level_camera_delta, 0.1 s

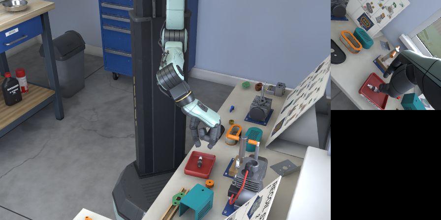R 135 800 1059, -3 99 -13, 97 0 -25, 9, tips 19 36 149, 21 76 150, 8 52 87, -13 48 80. Camera 887, 0 53 85, 100 0 0

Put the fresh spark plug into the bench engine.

R524468487510511497501t501500500i500500500m500500503r500500500
